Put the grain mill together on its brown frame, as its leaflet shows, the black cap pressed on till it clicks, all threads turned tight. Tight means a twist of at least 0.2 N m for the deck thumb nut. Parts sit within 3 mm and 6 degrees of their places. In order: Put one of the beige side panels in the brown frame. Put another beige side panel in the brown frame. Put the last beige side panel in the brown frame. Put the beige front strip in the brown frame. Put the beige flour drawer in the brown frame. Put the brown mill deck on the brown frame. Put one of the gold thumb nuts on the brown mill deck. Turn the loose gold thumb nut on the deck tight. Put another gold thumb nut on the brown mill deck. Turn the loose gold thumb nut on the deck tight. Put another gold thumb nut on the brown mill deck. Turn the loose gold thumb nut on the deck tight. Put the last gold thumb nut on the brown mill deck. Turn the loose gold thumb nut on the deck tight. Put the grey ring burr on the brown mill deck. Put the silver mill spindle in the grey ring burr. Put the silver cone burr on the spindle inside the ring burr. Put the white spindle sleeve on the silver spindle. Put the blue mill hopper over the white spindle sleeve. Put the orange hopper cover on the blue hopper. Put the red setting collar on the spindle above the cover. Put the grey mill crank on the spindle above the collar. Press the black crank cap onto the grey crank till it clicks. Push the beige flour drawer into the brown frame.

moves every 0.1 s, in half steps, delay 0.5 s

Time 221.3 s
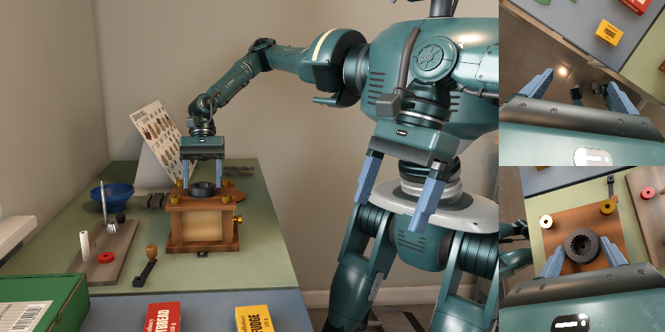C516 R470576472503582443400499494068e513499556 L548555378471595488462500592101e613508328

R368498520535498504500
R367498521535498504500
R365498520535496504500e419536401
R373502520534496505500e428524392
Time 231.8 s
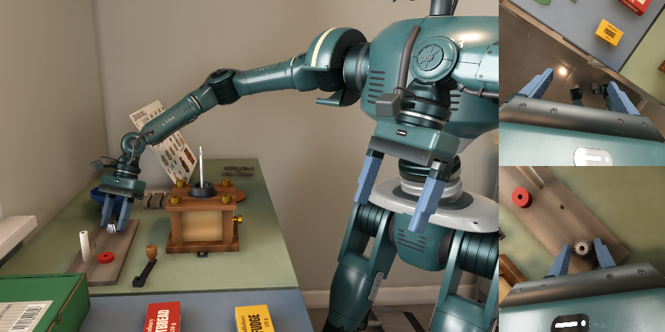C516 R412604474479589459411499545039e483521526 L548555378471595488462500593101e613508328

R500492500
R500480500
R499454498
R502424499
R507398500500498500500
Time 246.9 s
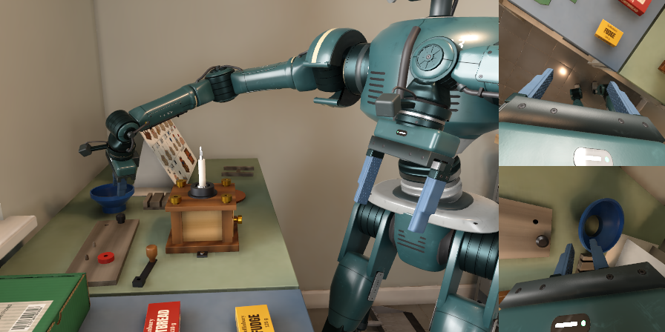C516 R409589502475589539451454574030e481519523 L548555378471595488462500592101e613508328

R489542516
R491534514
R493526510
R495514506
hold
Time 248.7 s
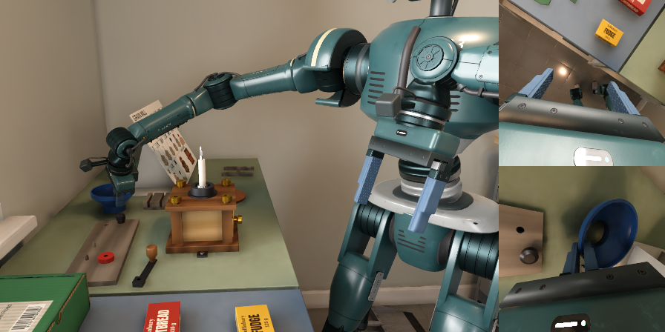C516 R406601507475589537451455575009e480523520 L548555378471595488462500592101e613508328

R562412459502506499500
R576410449502508499500
R581410445500510500500
R583414444500510500500
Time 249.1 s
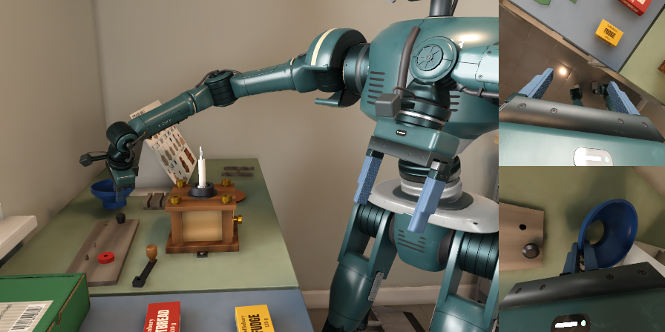C516 R408593506475589538452455575009e481520524 L548555378471595488462500592101e613508328

R584414445502510499500
R584414443502510499500
R584416443500510500500e488486484
R575428450499508498500e486480481
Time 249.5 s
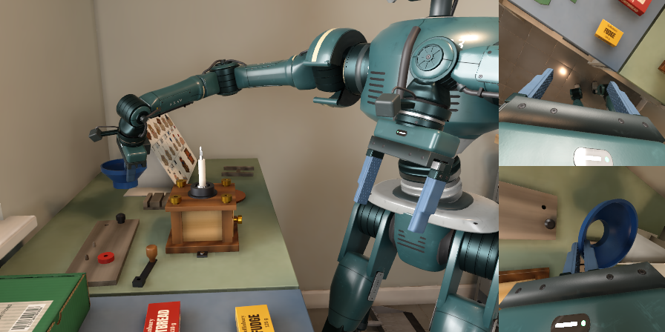C516 R423575496476589539456454577009e484514530 L548555378471595488462500592101e613508328

R554446462500506497500e489470481 Le499500498
R540460473502504499500e490460483 Le499500498
R535464474502504499500e492454486 Le499500498
R535466477500504500500e495452484
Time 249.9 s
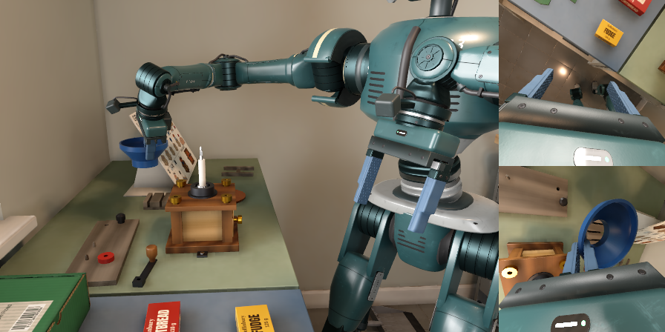C516 R440557484479589541462454580009e483511529 L548555378471595488462500592101e613508328

R541458472500504500500e496444481
R551446465500506500500e497434475
R562438459500506500500e498428467
R575446450500508500500e497432455
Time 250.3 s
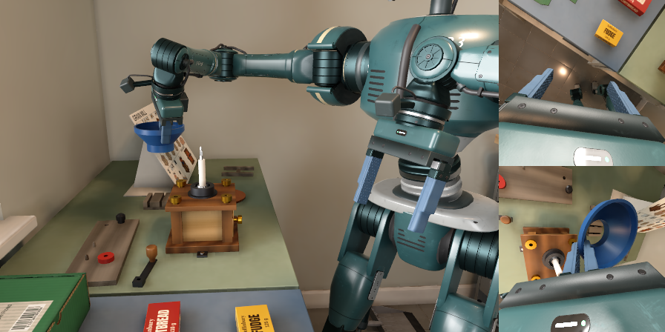C516 R450547477481589541464455581009e481503526 L548555378471595488462500592101e613508328

R586466441500510500500e497432442
R568516454502508499500e495458449
R540566473e489494466
R516596488
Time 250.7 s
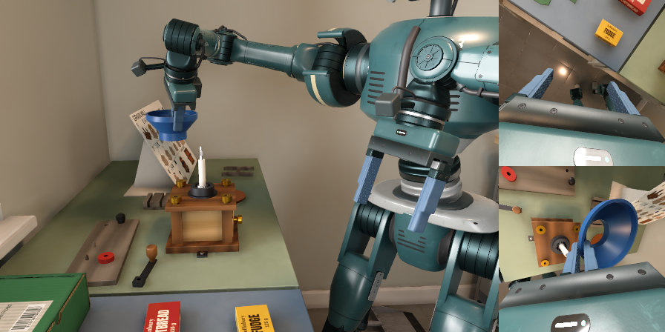C516 R463535469483589542467455583009e481490521 L548555378471595488462500592101e613508328

R505602496
R502584499
R500560500
R500530500
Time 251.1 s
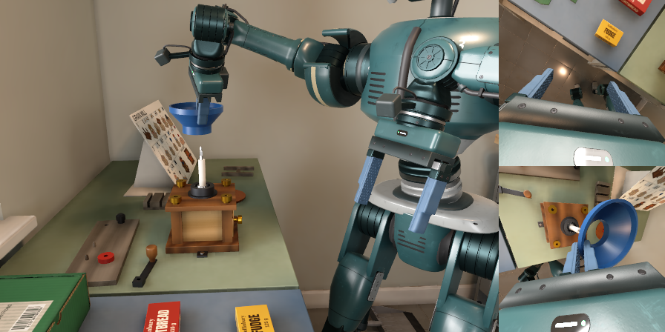C516 R475542460486589543471454584009e479482511 L548555378471595488462500592101e613508328

R500510500
hold
hold
R500512500
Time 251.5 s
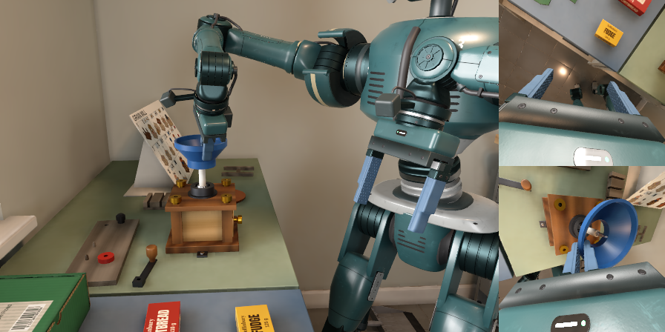C516 R475557460486589543471455584009e477488509 L548555378471595488462500593101e613508328

R500524500500500500500
R500532500499500498500
R500530500
R500528500
R499522498
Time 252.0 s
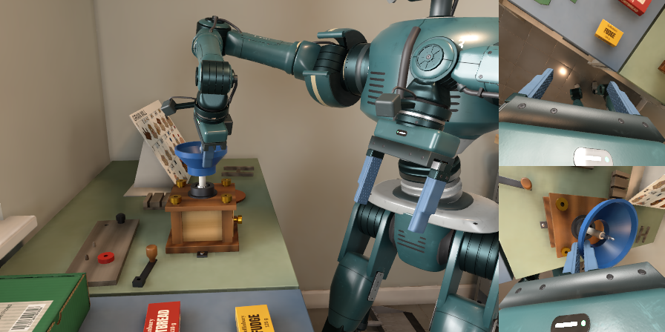C516 R475559460486589543471455584009e476489508 L548555378471595488462500592101e613508328

R500512500
hold
hold
hold
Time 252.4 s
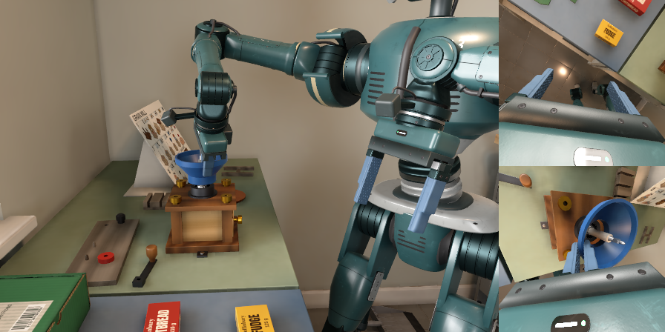C516 R475565460487590542471456585009e475491507 L548555378471595488462500592101e613508328

R500506500
R502514499
R502518499500500500500
R500516500
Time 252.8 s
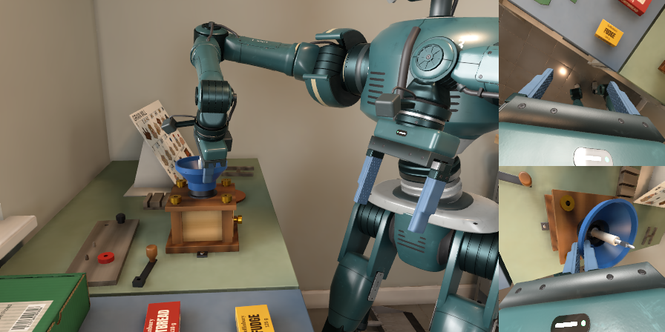C516 R475568460487590542471456585009e475492507 L548555378471595488462500592101e613508328

hold
R500502500
hold
hold
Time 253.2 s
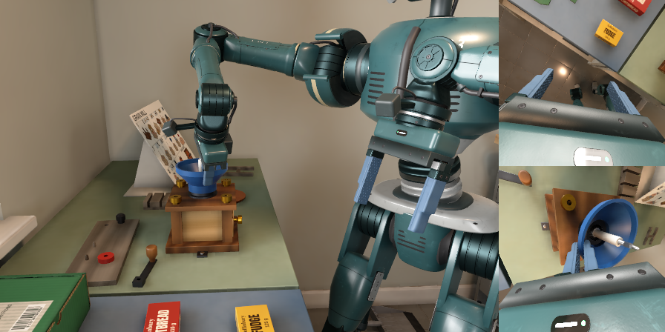C516 R475570460487590542471456585009e475493506 L548555378471595488462500592101e613508328

R500500500500500500523
hold
hold
hold
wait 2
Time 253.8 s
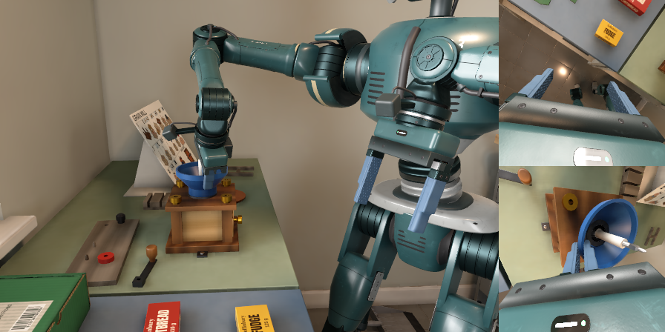C516 R475571460487590542471456585009e475493506 L548555378471595488462500593101e613508328

R501484492
R508454477
R503422478498498501500
R488400494498496501500
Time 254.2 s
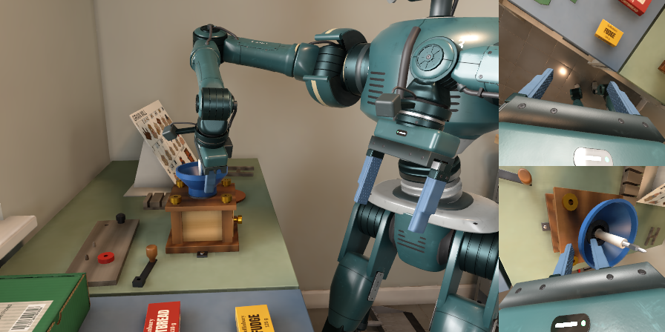C516 R475571460487590542471456585032e475493506 L548555378471595488462500592101e613508328

R458408521495488504500
R422436543491478504500
R398478558489468506500e530530595
R394514568486462508500e540552605
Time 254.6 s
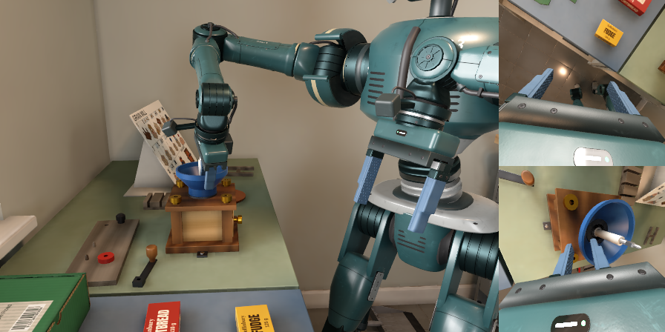C516 R476562457486590541470456585032e475490505 L548555378471595488462500592101e613508328

R407540579482454509500
R427554589478446507500
R448560598476440505500
R469562603474438505500e636614606
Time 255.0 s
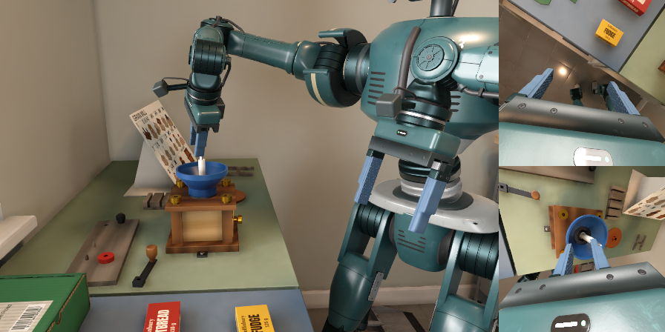C516 R464548463480592535462460583032e480491520 L548555378471595488462500593101e613508328

R486562605473438500500e642598581
R500562604473436497500e630562558
R512560600474436495500e603518541
R523558602475438493500
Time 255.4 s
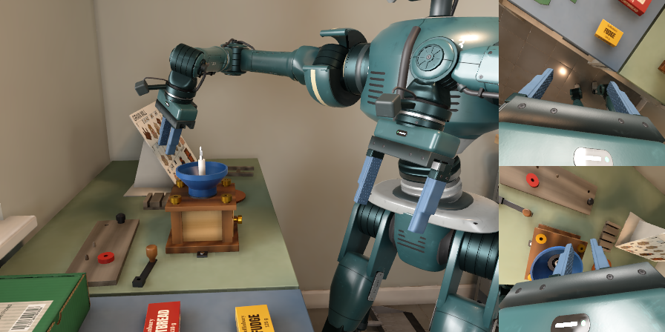C516 R446558483466594507432470568032e497512546 L548555378471595488462500593101e613508328

R537556600476440491500
R556556596477440489500e538522504
R577550590480444487500e531522502
R595544579483450487500e540516503
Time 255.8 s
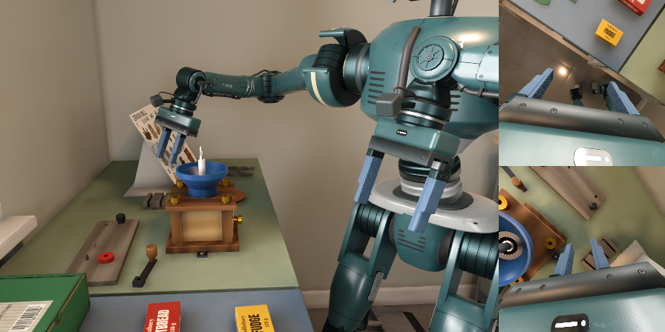C516 R445571505472592473408482536032e524525559 L548555378471595488462500593101e613508328

R608542565489458488500e546508506
R608544555492466489500e546504506
R589544543493474490500e534508502
R555542527495482494500
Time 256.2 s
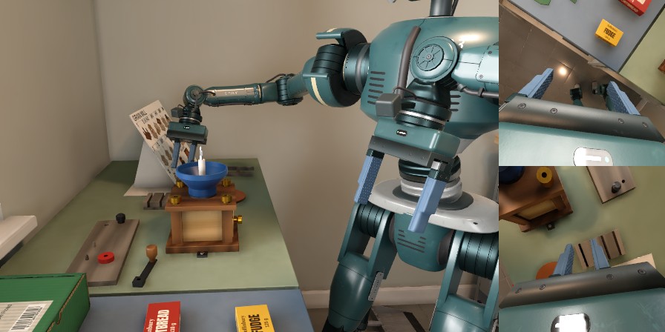C516 R454581524491588452400491502032e534529561 L548555378471595488462500593101e613508328

R527534513
R508518504502496499500
hold
R500500500
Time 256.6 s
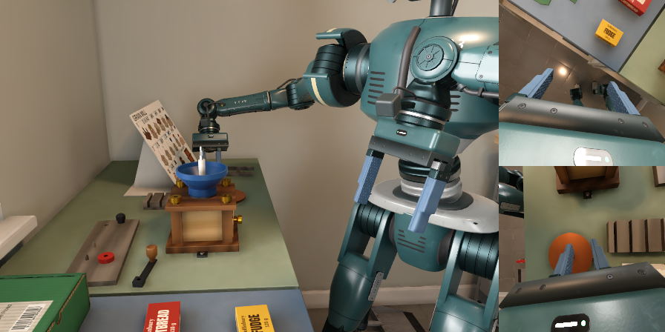C516 R478592538514582445404498473032e543531562 L548555378471595488462500593101e613508328

hold
R500508500500500500510
R497528500
R497542500
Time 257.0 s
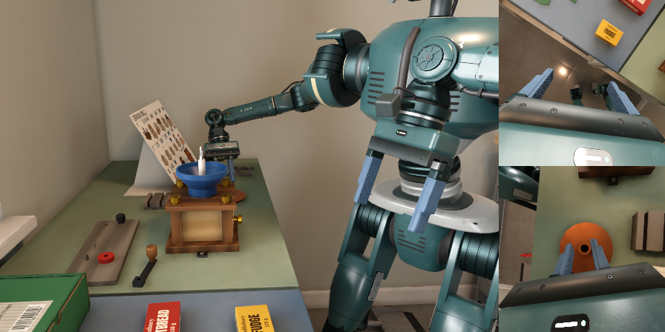C516 R481596539517582445405499469032e543531561 L548555378471595488462500592101e613508328

R497540500
R500530500
hold
hold
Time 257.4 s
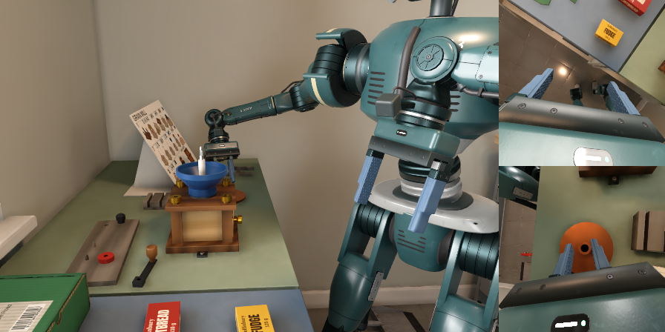C516 R481598539517582445405500469041e543532561 L548555378471595488462500593101e613508328

hold
R500500500500500500475
hold
hold
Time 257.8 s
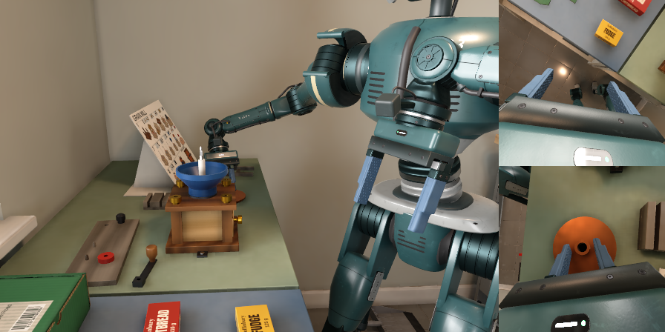C516 R481605539517582445405500469042e541534560 L548555378471595488462500593101e613508328

hold
hold
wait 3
R500496500e503506498
R500486500
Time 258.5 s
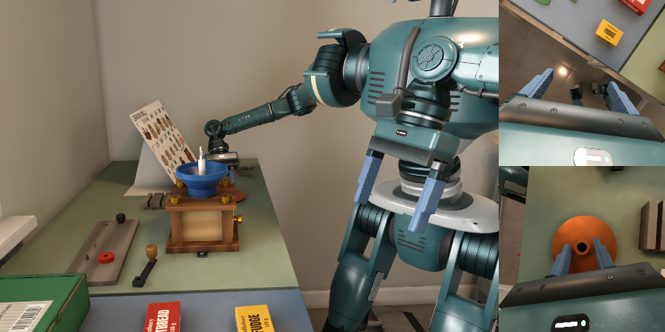C516 R481605539517582445405499469033e541534560 L548555378471595488462500592101e613508328

R500466500
R500438500
R500410497e517468513
R500388493e515448517
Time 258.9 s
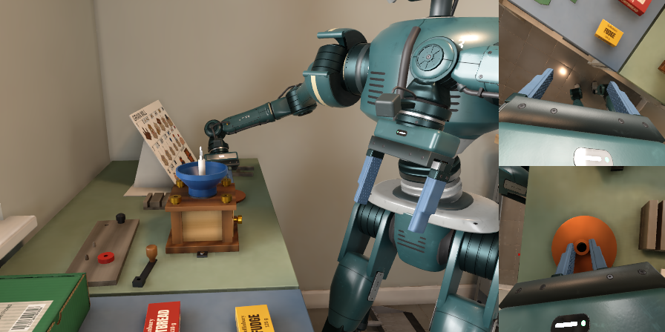C516 R481605539517582445405500469027e541535560 L548555378471595488462500592101e613508328

R499376486e510436517
R497372475e507444512
R495378459e500442510
R490392436e490446507
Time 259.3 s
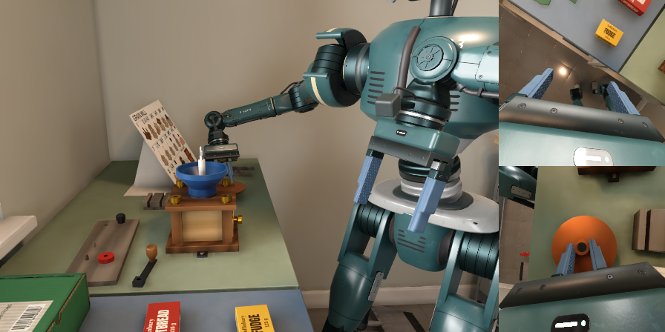C516 R481593539517582446405499469027e544530562 L548555378471595488462500592101e613508328

R487408412e480464503
R485422399e466484498
R485432392e454490494
R483440386e441490491
